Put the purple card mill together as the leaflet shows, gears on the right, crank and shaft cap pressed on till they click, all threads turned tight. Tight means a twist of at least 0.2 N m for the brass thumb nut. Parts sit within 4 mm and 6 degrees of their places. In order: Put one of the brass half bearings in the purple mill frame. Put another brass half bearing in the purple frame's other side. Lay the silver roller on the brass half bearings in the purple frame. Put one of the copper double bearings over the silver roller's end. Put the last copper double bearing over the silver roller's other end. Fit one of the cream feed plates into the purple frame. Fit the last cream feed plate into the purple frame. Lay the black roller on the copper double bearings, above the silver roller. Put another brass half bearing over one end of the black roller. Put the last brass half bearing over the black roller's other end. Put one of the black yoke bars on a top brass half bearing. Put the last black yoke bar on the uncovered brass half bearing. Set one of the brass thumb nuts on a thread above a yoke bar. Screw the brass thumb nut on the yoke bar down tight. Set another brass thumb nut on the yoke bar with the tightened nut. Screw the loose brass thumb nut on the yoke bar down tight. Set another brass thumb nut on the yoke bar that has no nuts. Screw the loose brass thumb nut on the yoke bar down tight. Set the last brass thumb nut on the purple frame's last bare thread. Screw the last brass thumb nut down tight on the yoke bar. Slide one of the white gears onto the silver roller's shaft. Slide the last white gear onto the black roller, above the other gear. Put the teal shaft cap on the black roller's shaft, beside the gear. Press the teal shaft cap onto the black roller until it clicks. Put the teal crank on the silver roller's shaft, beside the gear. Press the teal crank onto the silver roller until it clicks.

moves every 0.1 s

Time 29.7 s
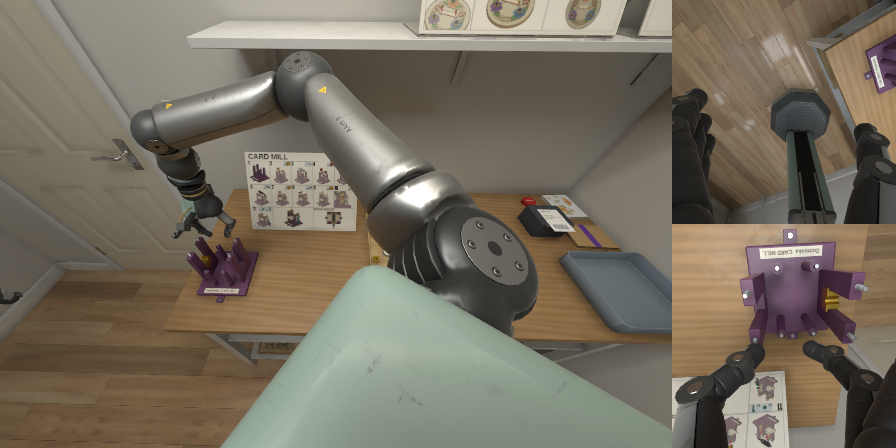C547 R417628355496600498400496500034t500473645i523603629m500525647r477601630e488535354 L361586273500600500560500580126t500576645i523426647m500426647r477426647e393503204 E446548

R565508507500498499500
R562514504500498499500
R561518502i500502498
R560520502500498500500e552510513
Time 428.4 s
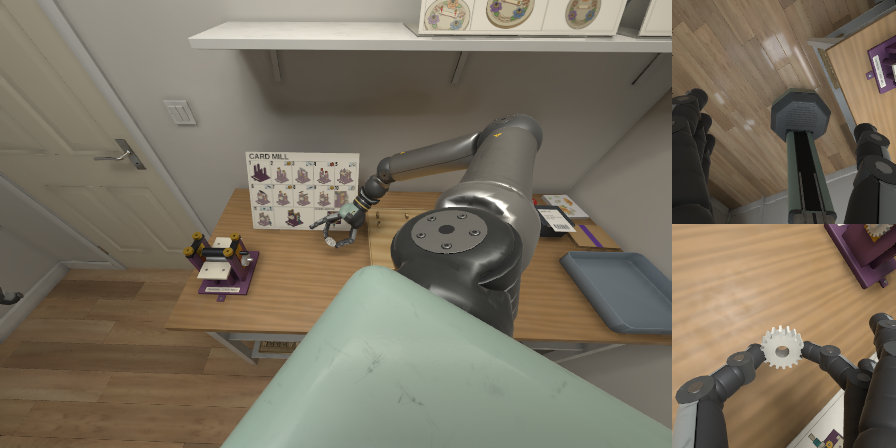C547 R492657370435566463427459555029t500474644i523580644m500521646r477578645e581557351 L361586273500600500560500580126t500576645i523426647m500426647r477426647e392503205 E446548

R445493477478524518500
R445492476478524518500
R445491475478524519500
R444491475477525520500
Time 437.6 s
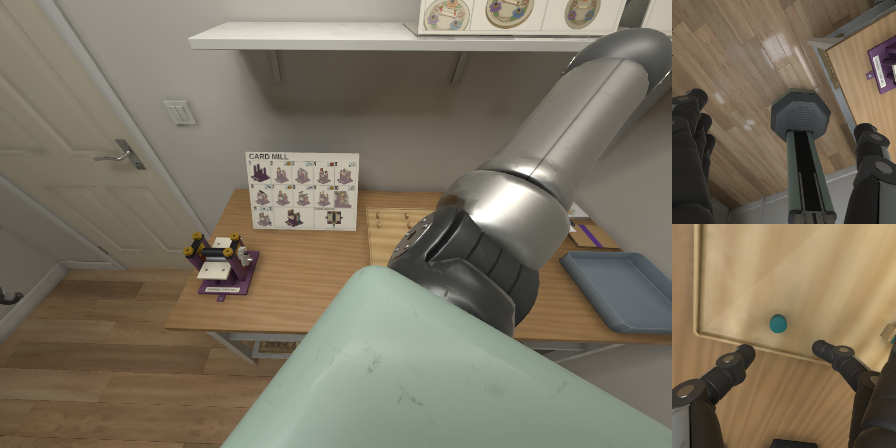C547 R623659376499600504468496595052t500464645i523600631m500534647r477602629e590526336 L360587273500600499560500580126t500576645i523426647m500426647r477426647e392503205 E446548

hold
R500509497t500503500i500502498m500497500
R500517496t500505500m500495500
R499519497
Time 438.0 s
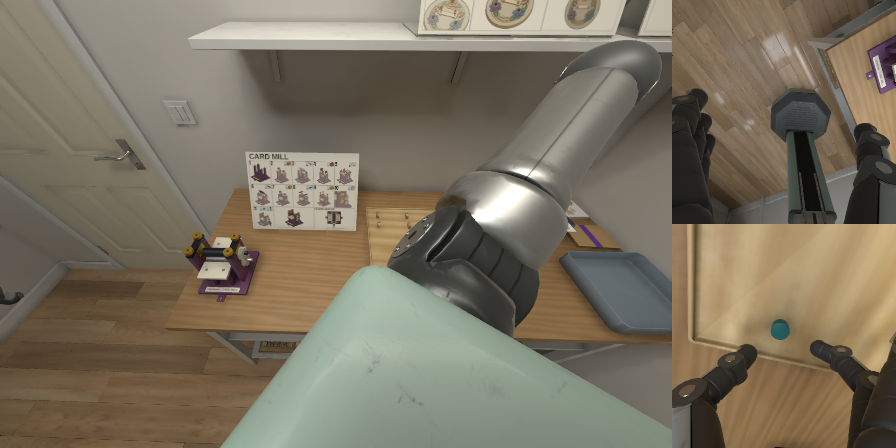C547 R623664375499600503468496595046t500467645i523600632m500531647r477602629e590529337 L360586273500600499560500580126t500576645i523426647m500426647r477426647e392503205 E446548

R500517497t500505500m500495500
R500514498t500505500m500495500
R500513498t500505500
R500512498m500495499
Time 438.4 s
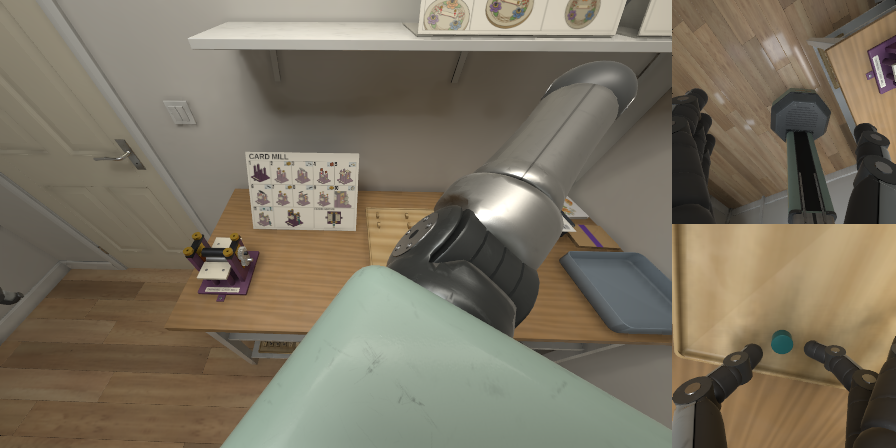C547 R623671375499600503468496595036t500472645i523600632m500526647r477602629e590535339 L360586273500600499560500580126t500576645i523426647m500426647r477426647e392503205 E446548

R500510498t500512497i500500499m500482494r500498502
R500505499t500501500i500503497m500499500r500501500
hold
Ri500506494m500509503
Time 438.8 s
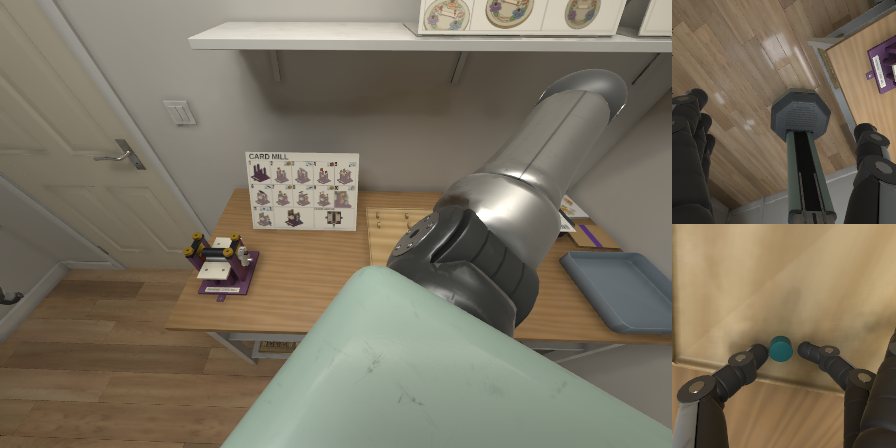C547 R623673375499600503468496595028t500476644i523598633m500522646r477603629e590537340 L360586273500600499560500580126t500576645i523426647m500426647r477426647e392503205 E446548

Rt500496501i500504496
Rt500499501m500499500
Rt500503501m500495500
hold
Rt500504500m500495500
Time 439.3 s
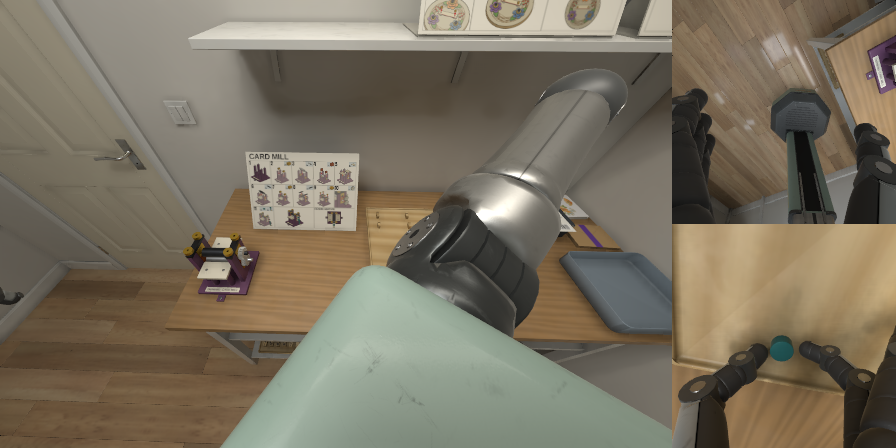C547 R623673375499600503468497595027t500476645i523598633m500521646r477603629e590537340 L360587273500600499560500580126t500576645i523426647m500426647r477426647e392503205 E446548

R500501499t500505500m500495500
Rt500505500m500495500
Rt500505500m500495500
Rt500501500m500499500
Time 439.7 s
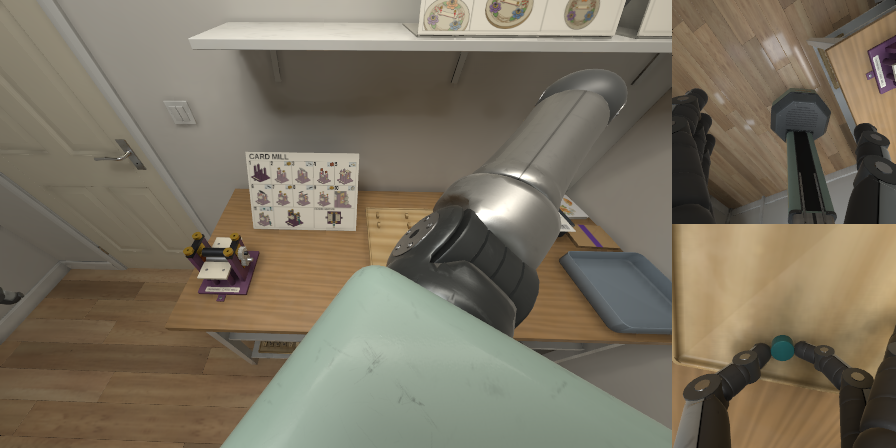C547 R623673375499600503468497595019t500479645i523598633m500517647r477603629e590537340 L360587273500600499560500580126t500576645i523426647m500426647r477426647e392503205 E446548

Rt500504499i500504497m500494498r500498501
Rt500507497i500501499m500489495r500496504
Rt500510496i500497502m500486494r500494505
Ri500493505r500494505
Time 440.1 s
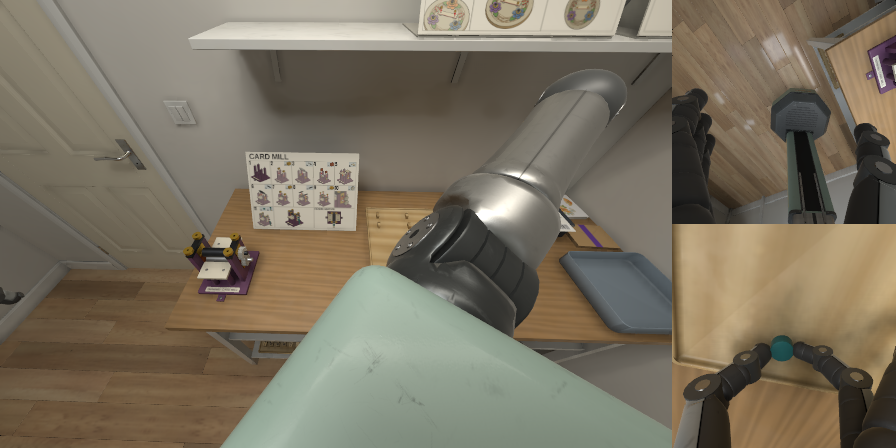C547 R623673375499600503468497595017t500480645i523598633m500515646r477600632e590537340 L360587273500600499560500580126t500576645i523426647m500426647r477426647e392503205 E446548

R499498500t500510497i500494505m500487495r500494505
R499489500i500493505r500494505
R498479499500500501500i500493504r500493505
R486476496499500504500i500494504r500493505
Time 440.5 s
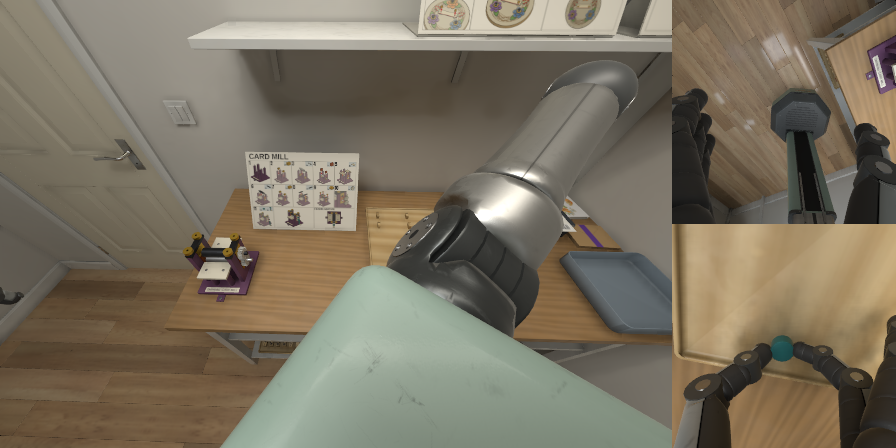C547 R622669375499600503468496595016t500481645i523590639m500515646r477593637e590533338 L360586273500600499560500580126t500576645i523426647m500426647r477426647e392503205 E446548

R471480494499501508500i500494504r500496503
R456487492499502511500i500493504r500496502
R446492491498503514500i500496502r500498501e500489494
R442494491497503515500
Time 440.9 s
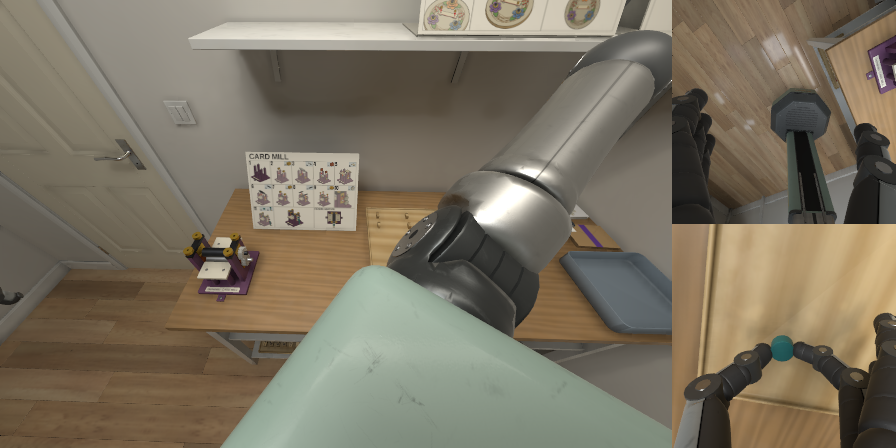C547 R604663373483599502471494596016t500481645i523582643m500515646r477587641e591526335 L360586273500600499560500580126t500576645i523426647m500426647r477426647e392503205 E446548

R443495491497502515500i500498500r500497502
R442494491498502515500
R442494490498503515500i500496502
R443494490498503515500i500497502r500499500
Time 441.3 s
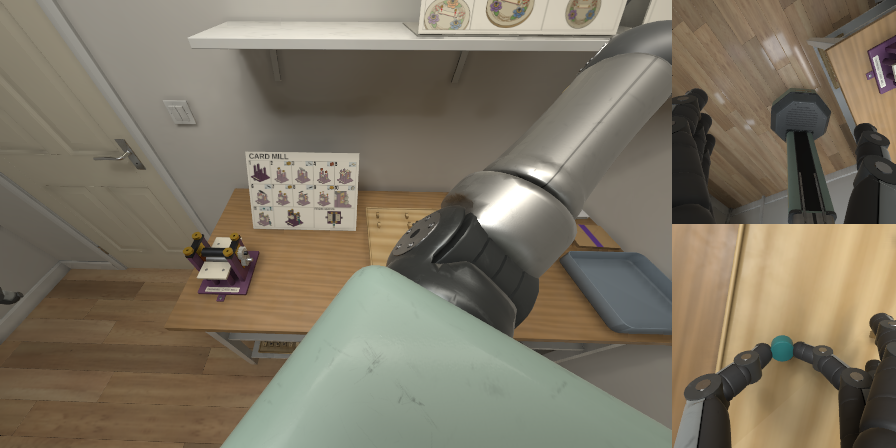C547 R578660369462593499476491597016t500481645i523580644m500515646r477584643e592524332 L360586273500600499560500580126t500576645i523426647m500426647r477426647e392503205 E446548

R442494491498503515500
R441494491498503515500
R442495490498502515500i500499500r500498501
R442495490497502516500r500496502
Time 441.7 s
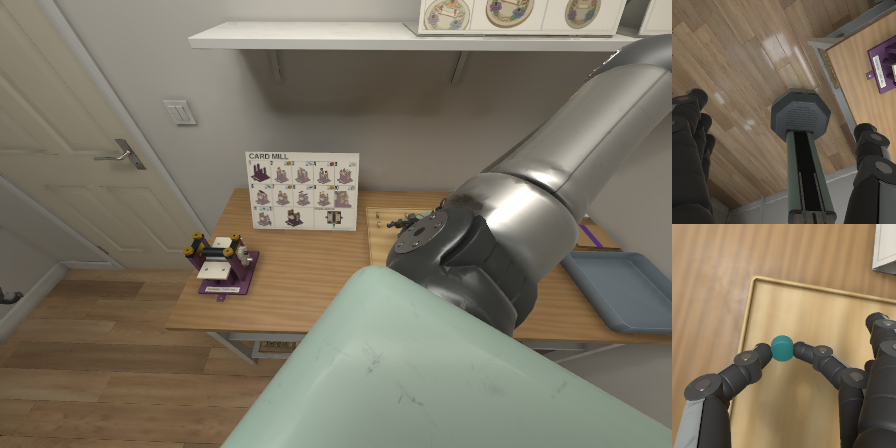C547 R552658365443582498482490598016t500481645i523578645m500515646r477584643e595527331 L360586273500600499560500580126t500576645i523426647m500426647r477426647e392503205 E446548

R442495490497503516500
R442495490498503515500
R443494491498503514500
R442494490498503515500
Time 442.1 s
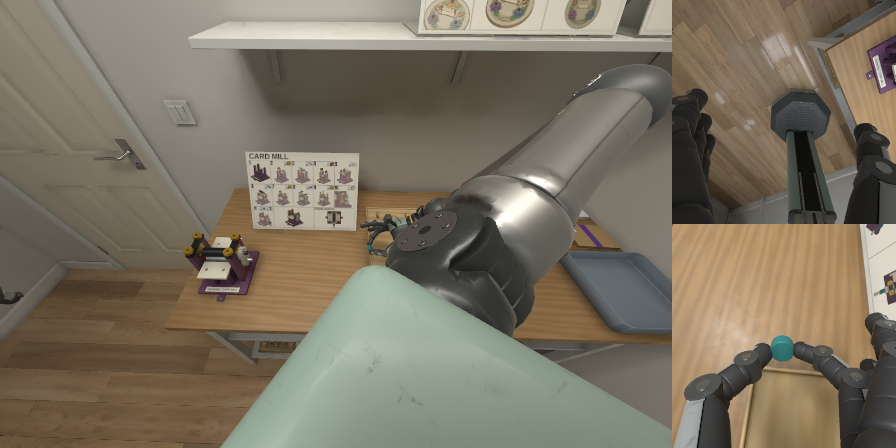C547 R526656362426567498489491599016t500481645i523577645m500515646r477580644e596535333 L360586273500600499560500580126t500576645i523426647m500426647r477426647e392503205 E446548

R442495490498502515500
R442495490498503515500r500498500
R442495490498503515500
R443495490498503515500
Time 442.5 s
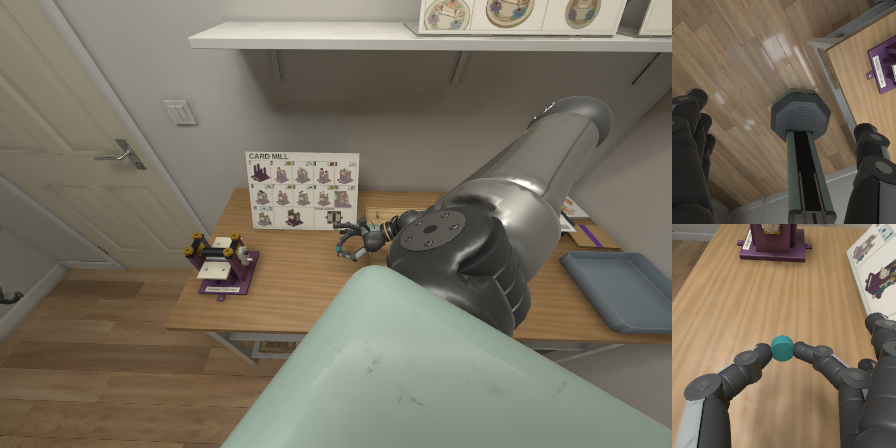C547 R500653358413549499494492600016t500481645i523578645m500515646r477578645e592548341 L360586273500600499560500580126t500576645i523426647m500426647r477426647e392503205 E446548

R441495490498503515500
R442495490498503515500
R442495490498503515500
R442495490498503514500
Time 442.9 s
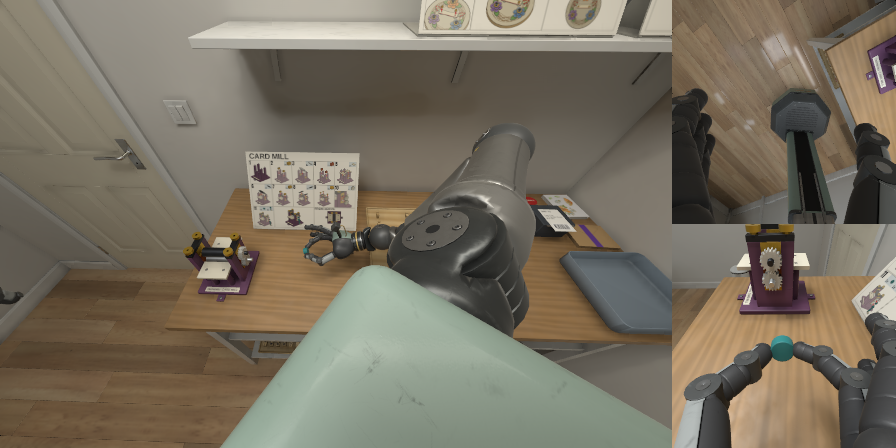C547 R474651355404528501500495600016t500481645i523578645m500515646r477578644e579563352 L361586273500600499560500580126t500576645i523426647m500426647r477426647e392503205 E446548

R442495490498503514500
R443495490498503515500
R446495490498503514500
R457496492499503511500
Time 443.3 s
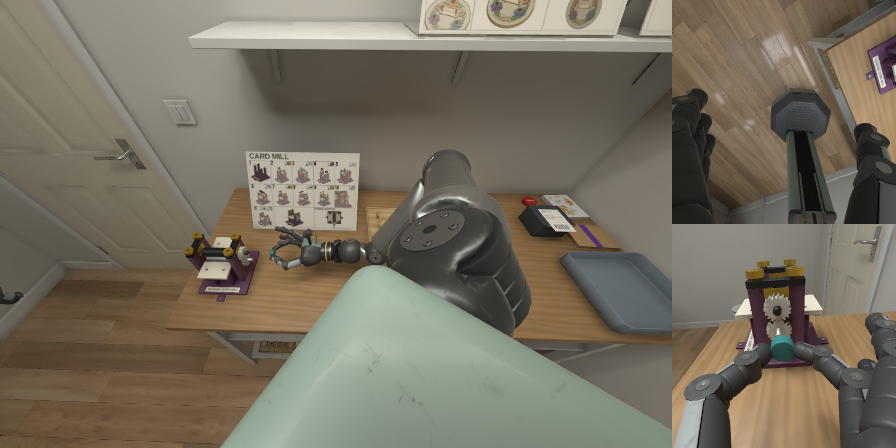C547 R449649351400507504504499600016t500481645i523578645m500515646r477578644e560581358 L361586273500600499560500580126t500576645i523426647m500426647r477426647e392503205 E446548

R470497494499502508500
R485498496
hold
hold
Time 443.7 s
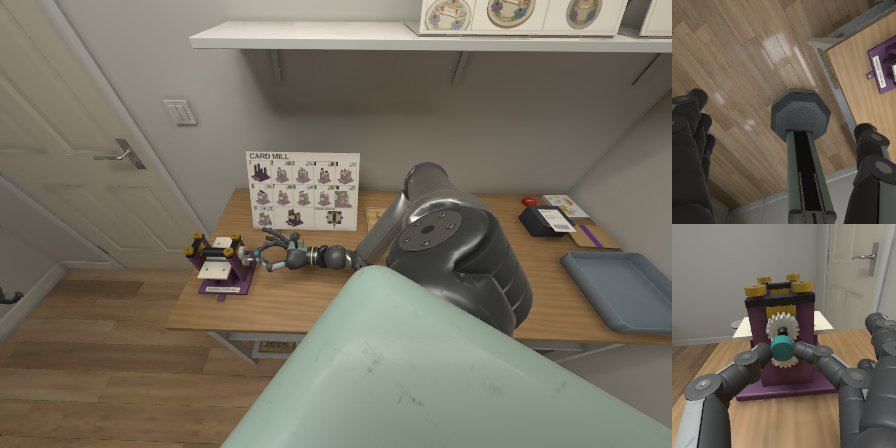C547 R440648350400500506506500600016t500481645i523578645m500515646r477578644e554587358 L361586273500600499560500580126t500576645i523426647m500426647r477426647e393503205 E446548

R501499499
hold
hold
R500499499
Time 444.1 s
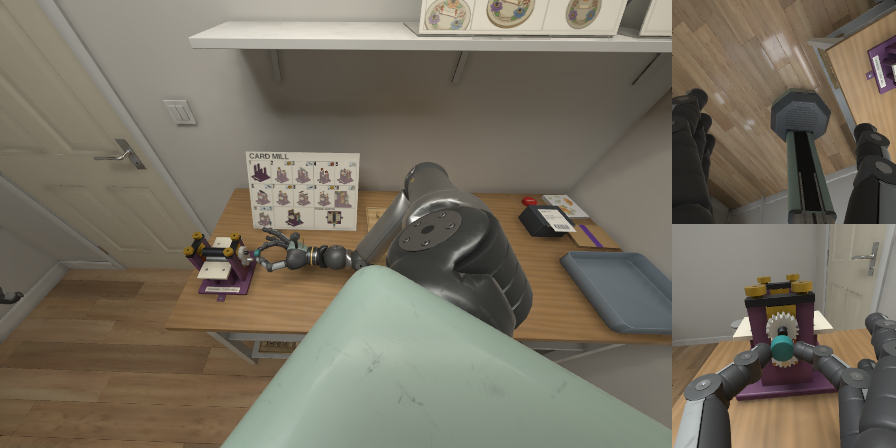C547 R440648350400500506506500600016t500481645i523578645m500515646r477578644e554587358 L361586273500600499560500580126t500576645i523426647m500426647r477426647e393503205 E446548

R500499500
hold
hold
hold
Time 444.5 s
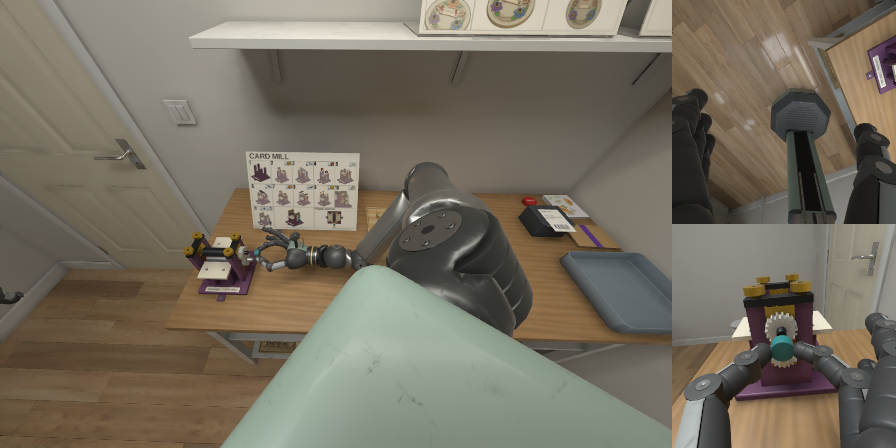C547 R440648350400500506506500600016t500481645i523578645m500515646r477578644e554587358 L361586273500600499560500580126t500576645i523426647m500426647r477426647e393503205 E446548

R490499499e489503502
R482499499500500501500
R486499499
hold
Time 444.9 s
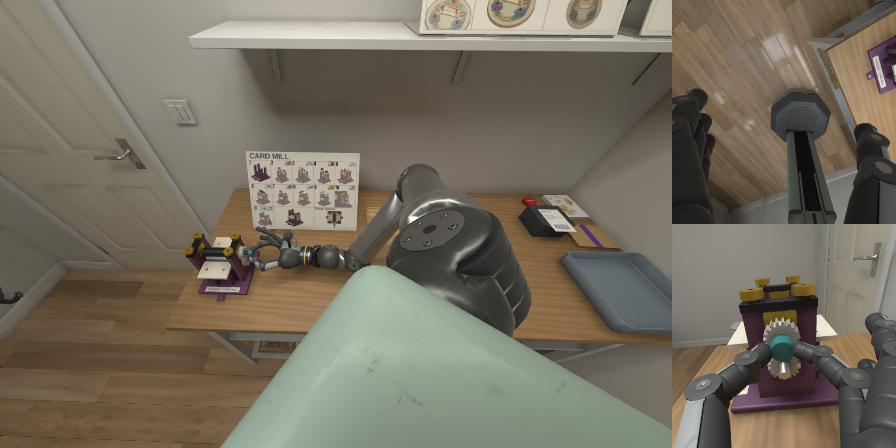C547 R435648351400499506506500600016t500481645i523578645m500515646r477578644e550589359 L361586273500600499560500580126t500576645i523426647m500426647r477426647e393503205 E446548

hold
hold
hold
hold
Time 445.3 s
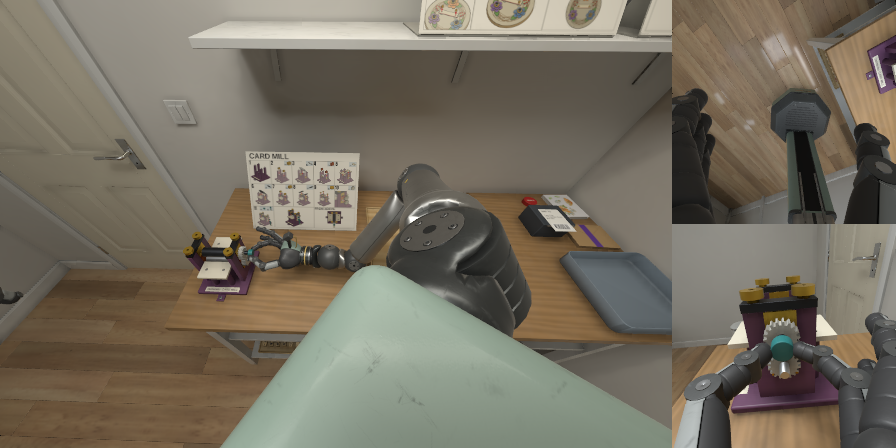C547 R435648350400499506506500600016t500481645i523578645m500515646r477578644e549589359 L361586273500600500560500580126t500576645i523426647m500426647r477426647e392503205 E446548

hold
R501499498
R501499498
hold
hold
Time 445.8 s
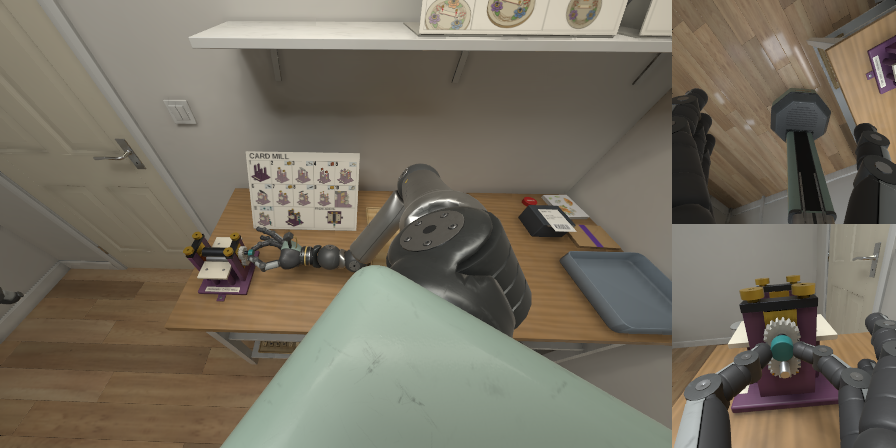C547 R435648350400499506506500600016t500481645i523578645m500515646r477578644e550589359 L361586273500600499560500580126t500576645i523426647m500426647r477426647e393503205 E446548

R498499499501499501500
R496499499
R495499498
R495499498
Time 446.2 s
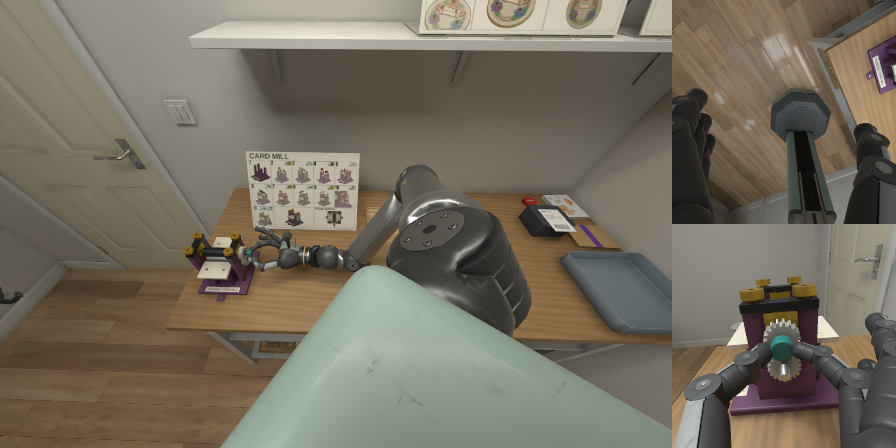C547 R434648350400498505505500600016t500481645i523578645m500515646r477578644e549589359 L361586273500600499560500580126t500576645i523426647m500426647r477426647e393503205 E446548

R495499499
R496499499
R498499499
hold
hold
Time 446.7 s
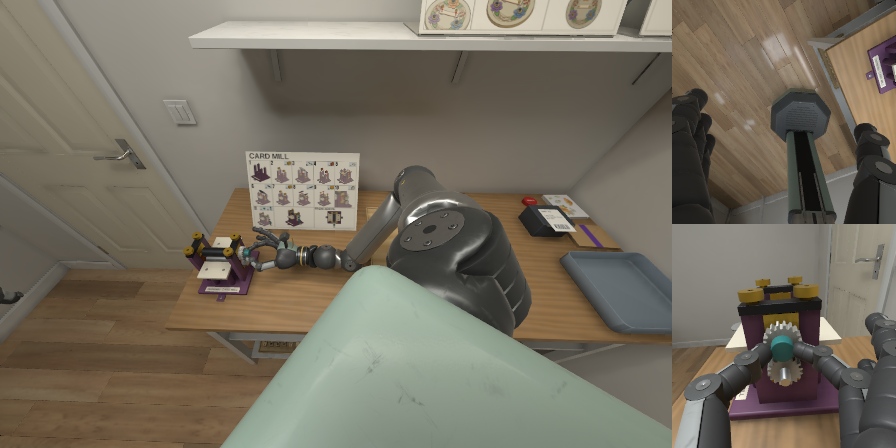C547 R432648350400498505505500600016t500481645i523578645m500515646r477578644e547590359 L361586273500600499560500580126t500576645i523426647m500426647r477426647e393503205 E446548

hold
hold
R499499499499500500500t500507498m500491497
Rt500502499m500497499
Rt500499500m500501500
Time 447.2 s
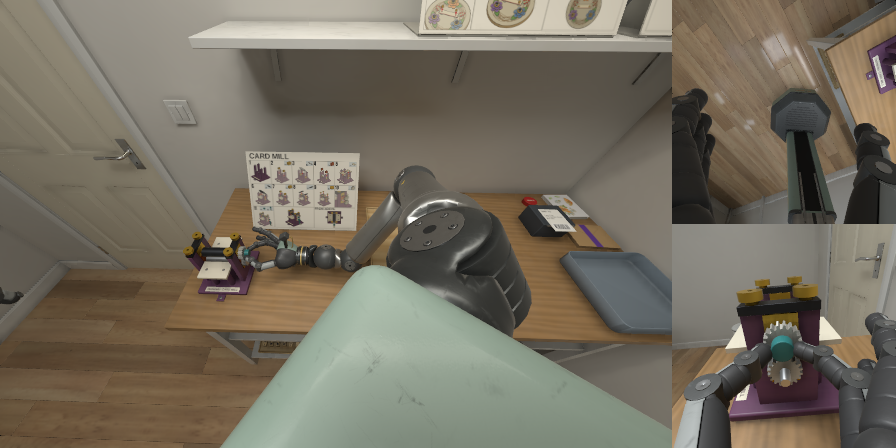C547 R432648351400498505505501600018t500480645i523578645m500516646r477578644e547590359 L361586273500600499560500580126t500576645i523426647m500426647r477426647e393503205 E446548

hold
Rt500499500
Rt500499500m500501500
Rt500497500i500502499m500503500r500502499
Rt500494500i500509495m500507500r500509496
Ri500514492r500516491
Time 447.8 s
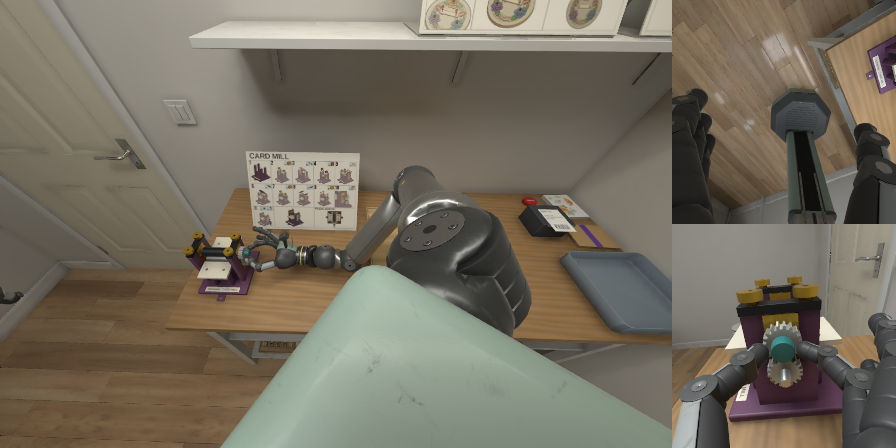C547 R432648351400498505505501600027t500476645i523582643m500521646r477583642e547590359 L361586273500600499560500580126t500576645i523426647m500426647r477426647e393503205 E446548

R502498498t500497500i500514492
R506498498i500512492r500513491
R510499499501500499500t500501500i500510493r500509493
R512499499i500508494r500507495
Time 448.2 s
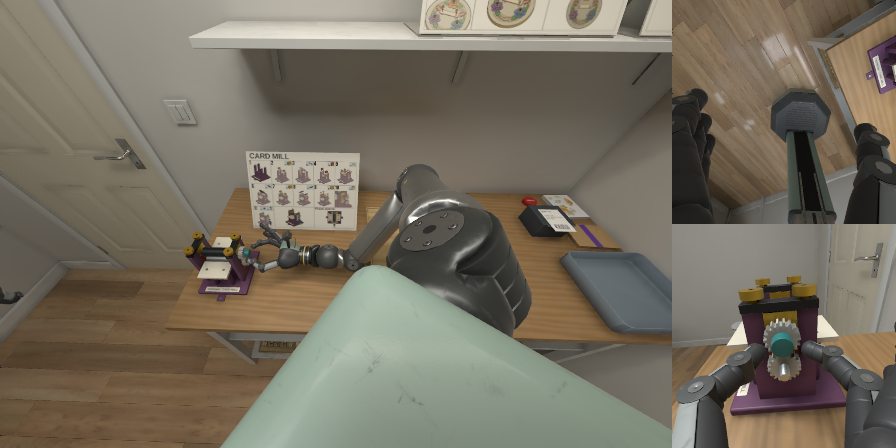C547 R435648351400499505505500600032t500474645i523597634m500524646r477598633e549589359 L361586273500600499560500580126t500576645i523426647m500426647r477426647e393503205 E446548

R511499498i500506496r500505496
R507499498i500505496r500504497
hold
hold
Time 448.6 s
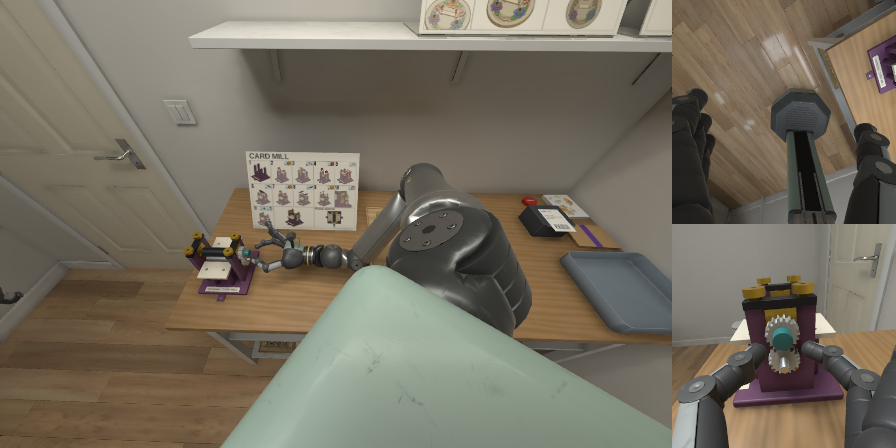C547 R437648350400499505505500600031t500475645i523601631m500524646r477603629e551588359 L361586273500600499560500580126t500576645i523426647m500426647r477426647e393503205 E446548

Ri500502498
Rt500501500i500502498m500499500
Rt500505500m500496500
hold
Rm500496500
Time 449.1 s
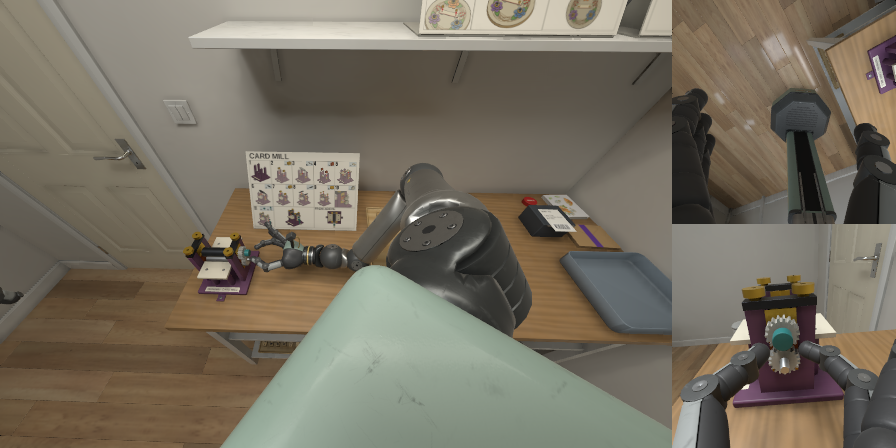C547 R437648350400499505505500600025t500478645i523600631m500521646r477603629e551588359 L361586273500600499560500580126t500576645i523426647m500426647r477426647e393503205 E446548

Rt500505500m500496500
R500499499500500499500m500496500
Rt500504500m500496500
Rt500504500m500496500
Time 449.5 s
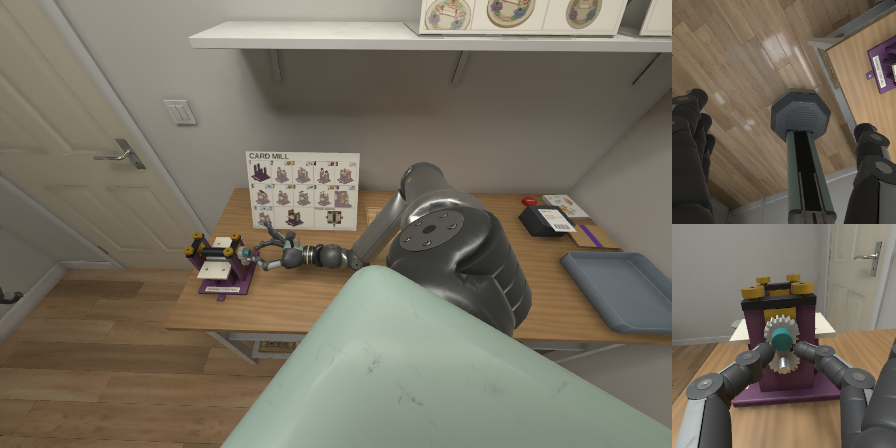C547 R437648350400500505505500600016t500483645i523600631m500516646r477603629e551588359 L361586273500600499560500580126t500576645i523426647m500426647r477426647e393503205 E446548

Rt500504500m500496500
Rt500504500m500496500
R500499498t500504500m500496500
R497499498t500504500m500496500
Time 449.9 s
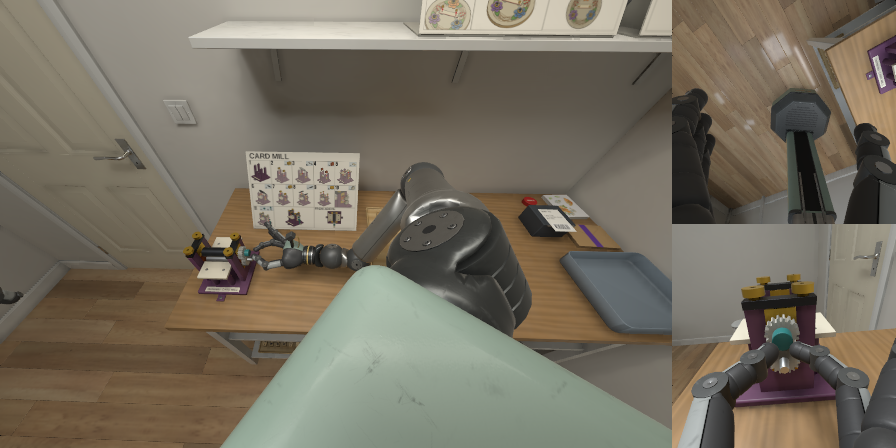C547 R437648350400500505505500600007t500487645i523600631m500512646r477603629e551588359 L361586273500600499560500580126t500576645i523426647m500426647r477426647e393503205 E446548

R494499499t500504500m500496500
R493499499t500504500m500496500
R494499499t500504500m500496500
R494499499t500502500m500496500
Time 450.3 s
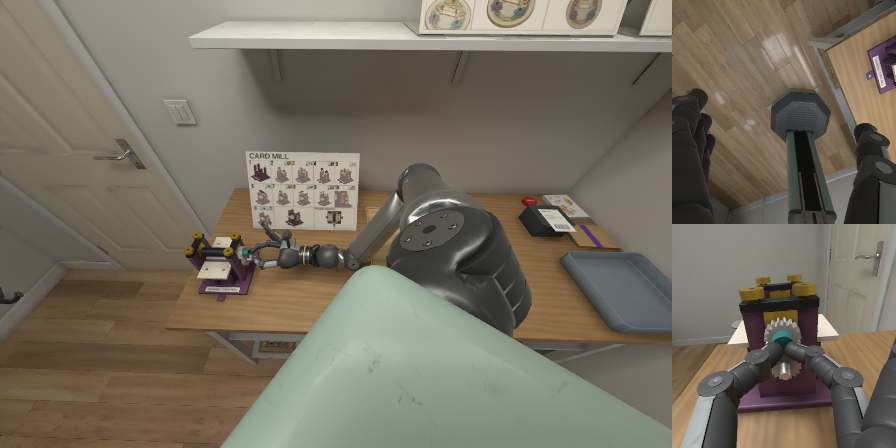C547 R434648350400500505505500600000t500490645i523600631m500508646r477603629e550588359 L361586273500600499560500580126t500576645i523426647m500426647r477426647e393503205 E446548

R494499499t500501500m500498500
R492499499t500511495i500501499m500484492r500497503
R490499499t500522487i500498502m500469480r500494505
R491499499t500530481i500495504m500461469r500494505
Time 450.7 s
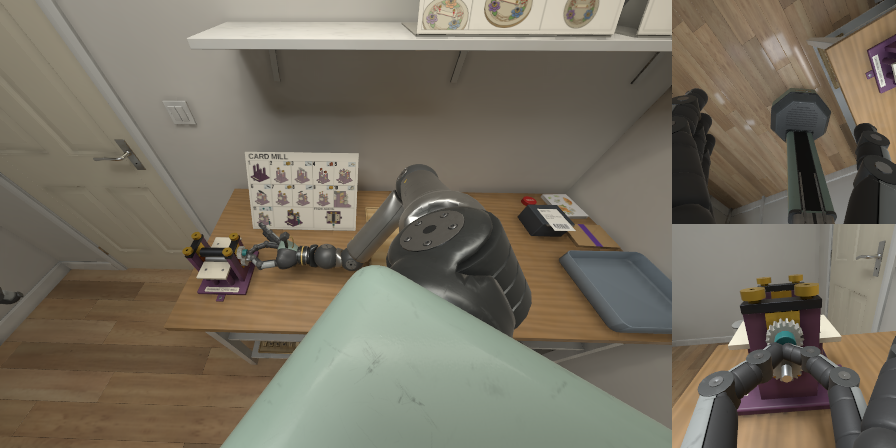C547 R432648350400500504504500600000t500492644i523599633m500504644r477599632e548589359 L360586273500600500560500580126t500576645i523426647m500426647r477426647e392503205 E446548

Rt500528482i500493505m500463471r500494505
Ri500493505r500494505
Ri500493505r500494505
R494499501t500496502i500510492m500503503r500507494
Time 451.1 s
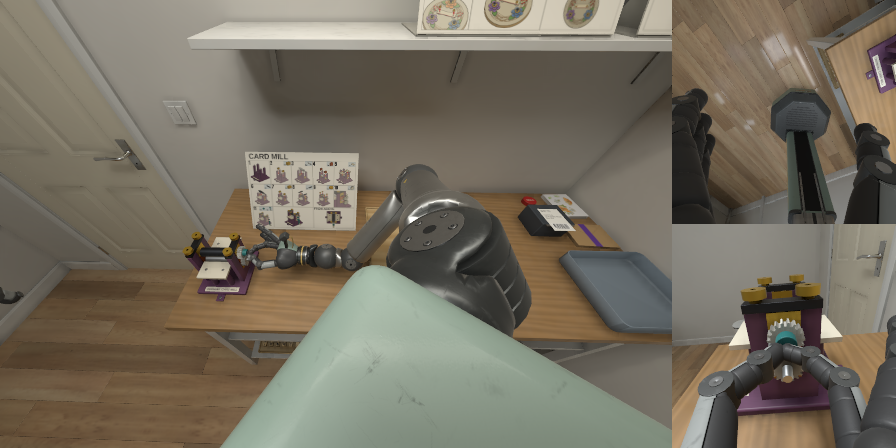C547 R432648350400500504504500600000t500493643i523591638m500504644r477593637e548589359 L360586273500600499560500580126t500576645i523426647m500426647r477426647e392503206 E446548

R500499501t500497501m500501502
R506499501t500509496i500507494m500486493r500507494e501496501
R506499499t500522488i500499500m500470480r500499500
Rt500529482i500494505m500462469r500494505
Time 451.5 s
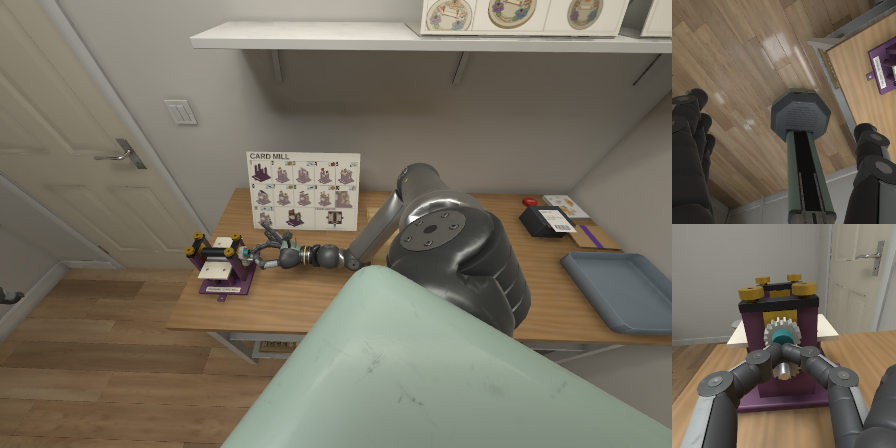C547 R435648350400500505505500600000t500492644i523598633m500503645r477597634e550588359 L361587273500600499560500580126t500576645i523426647m500426647r477426647e393503205 E446548

Ri500494505r500493505
Ri500494505r500495504
Ri500493505r500496503
Ri500493504r500495503
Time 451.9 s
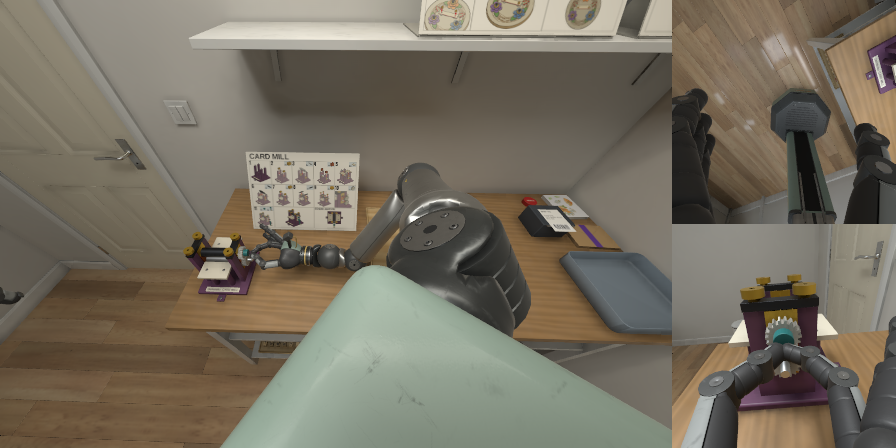C547 R435648350400500505505500600000t500493643i523591638m500503644r477591639e549588359 L361586273500600500560500580126t500576645i523426647m500426647r477426647e392503205 E446548

Rt500523486i500497502m500466475r500497502
Rt500507494i500505497m500486490r500504497
Rt500488500i500512491m500512500r500512490
Rt500480501m500522502r500512491
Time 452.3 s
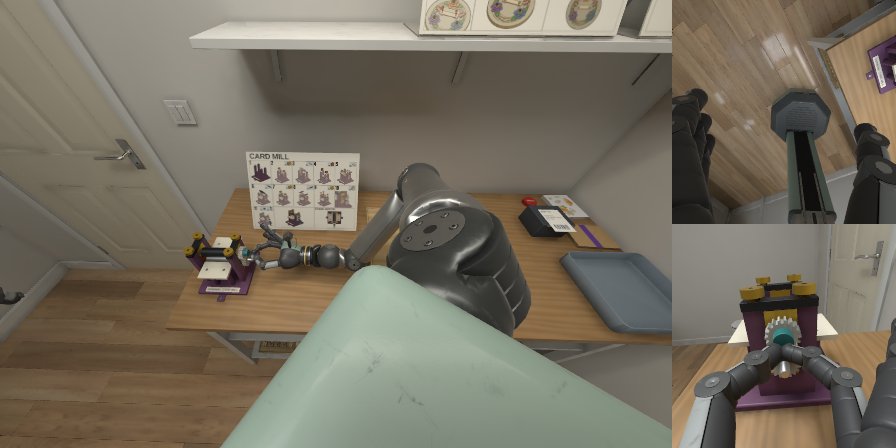C547 R435648350400500505505500600000t500489643i523596635m500507643r477595636e550588359 L361586273500600499560500580126t500576645i523426647m500426647r477426647e393503205 E446548

Ri500508493r500509492
Ri500505496r500506495
Rt500494501
Rt500498501m500502501r500504497
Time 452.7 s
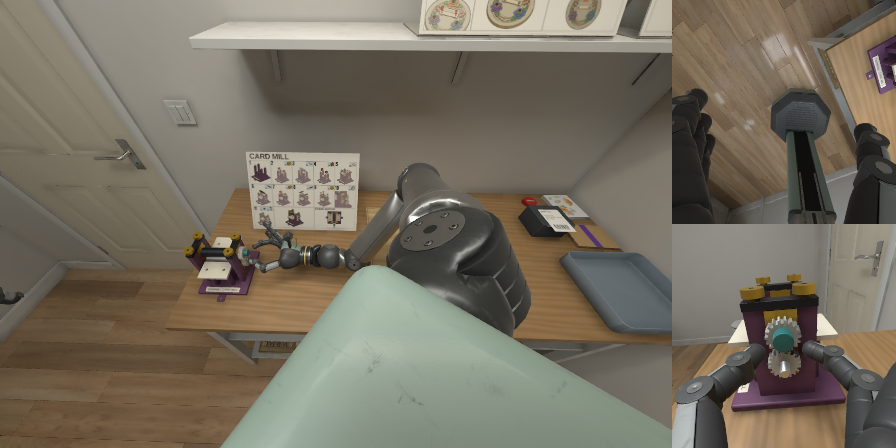C547 R435648350400500505505500600033t500474644i523603629m500525646r477600631e550588359 L361586273500600499560500580126t500576645i523426647m500426647r477426647e393503205 E446548

hold
Rm500499500r500502498
R498499499t500501500
R494499499
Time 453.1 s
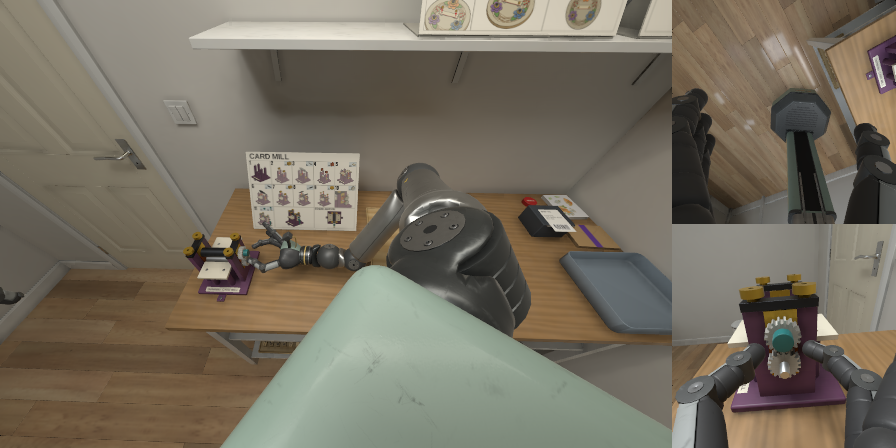C547 R434648351400500505505500600033t500473645i523602629m500525647r477603629e549588359 L361586273500600499560500580126t500576645i523426647m500426647r477426647e392503205 E446548

R491499499t500501500m500499500
R491499498
R493499498
hold
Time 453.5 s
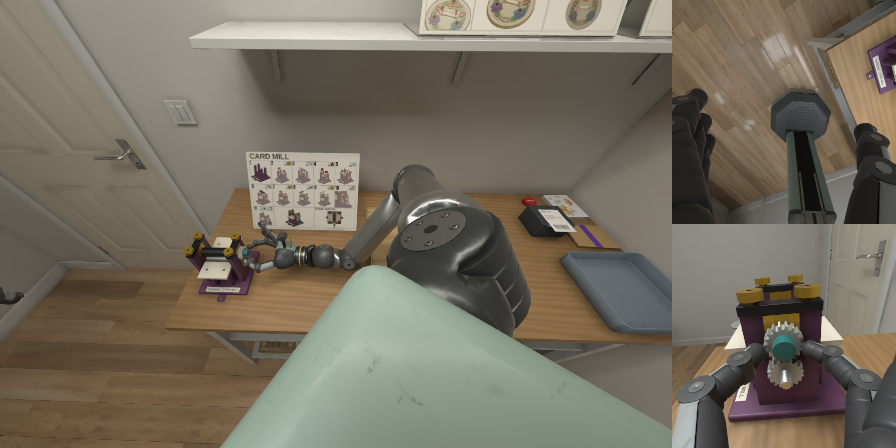C547 R431648350400500505505500600032t500474645i523602629m500524647r477603629e547589359 L361586273500600499560500580126t500576645i523426647m500426647r477426647e393503205 E446548

hold
hold
R500499499500499500500t500504500m500496500
R500499499t500505500m500495500
Rt500505500m500495500
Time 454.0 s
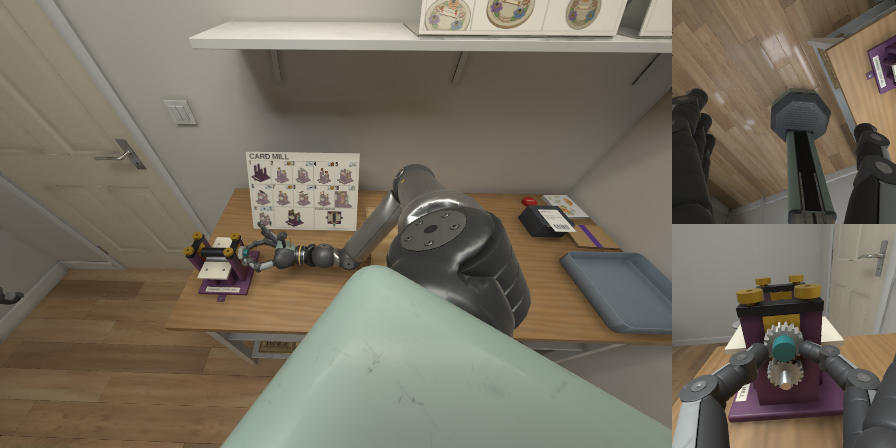C547 R431648350400500504504500600026t500477645i523602629m500521647r477603629e547589359 L361586273500600499560500580126t500576645i523426647m500426647r477426647e393503205 E446548

Rt500505500m500495500
Rt500501500m500498500
Rt500508497i500499501m500487495r500497502
R502499499t500516494i500496504m500475489r500494505
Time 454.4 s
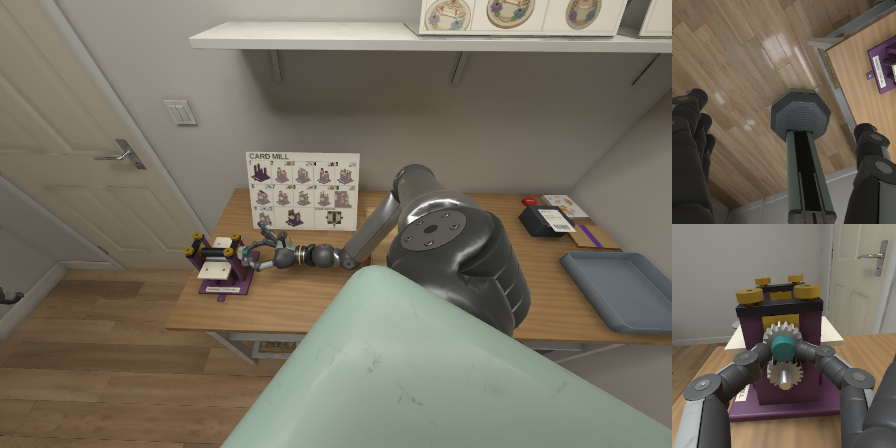C547 R431648351400500504504500600018t500481644i523602630m500516646r477601630e547589359 L361586273500600499560500580126t500576645i523426647m500426647r477426647e393503205 E446548

R503499499t500519492i500492506m500471486r500494505
R504499498i500492506m500474487r500494505
R505499498t500519492i500494505r500494505
Rt500517493i500493504m500476489r500493505
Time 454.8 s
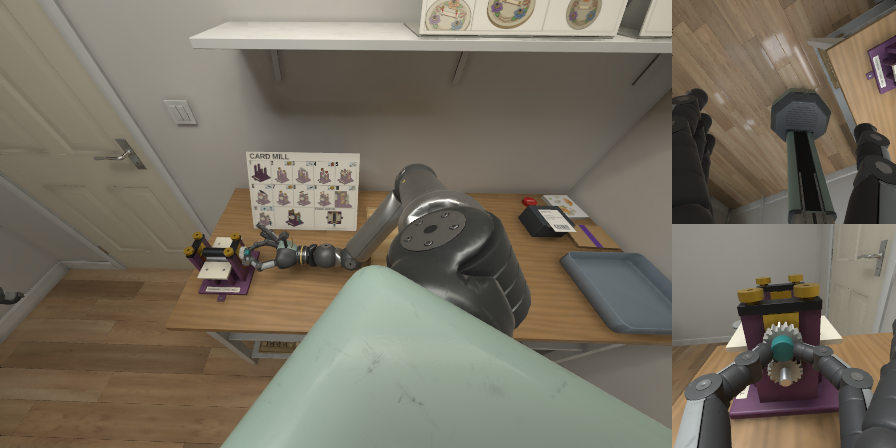C547 R432648350400500504504500600015t500482644i523594636m500515646r477594636e548589359 L361586273500600499560500580126t500576645i523426647m500426647r477426647e393503205 E446548

R502499499i500493504m500477489r500493504
Rt500516494i500493504m500478490r500493504
Rt500515494i500493504r500493504
Rt500511496i500495503m500484493
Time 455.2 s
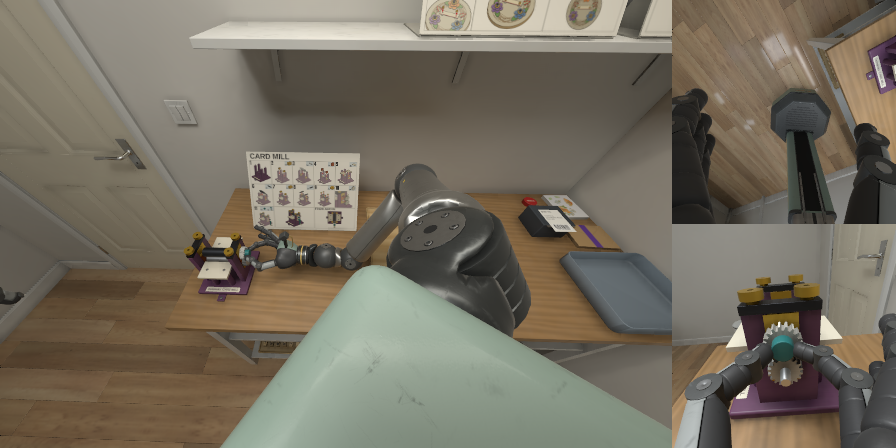C547 R432648350400500504504500600016t500482644i523585641m500515646r477586641e548589359 L361586273500600499560500580126t500576645i523426647m500426647r477426647e393503205 E446548

Rt500504499i500500499m500494498r500501500
Rt500499500i500504498m500501500r500504498
hold
hold
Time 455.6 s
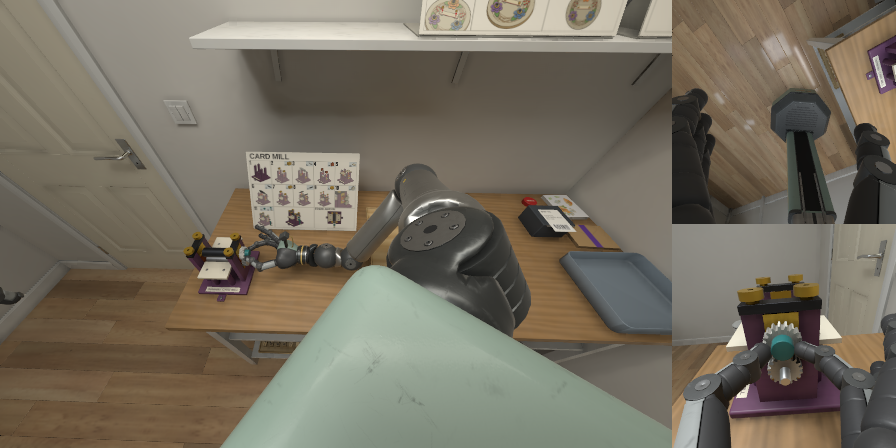C547 R433648351400500504504500600020t500479645i523588640m500517646r477588640e548589359 L361586273500600500560500580126t500576645i523426647m500426647r477426647e393503205 E446548

Rt500500499m500500499
Rt500498499m500503499
Rt500494500i500504497m500508500r500505497
R502499499t500492500i500509493r500509493
R513499499t500495500i500511492m500505501r500510493
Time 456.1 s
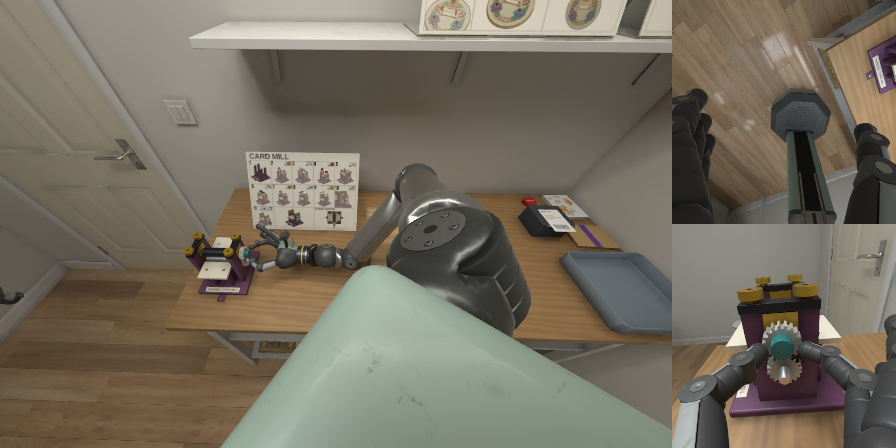C547 R433648351400500504504500600029t500475644i523591638m500522646r477593637e548589359 L361586273500600499560500580126t500576645i523426647m500426647r477426647e393503205 E446548

R526499499501500499500t500498501i500510493r500508493
R541499503501499494500i500506495r500506495
R552500508500498489500t500501500i500503497
R557501511500498486500i500502498
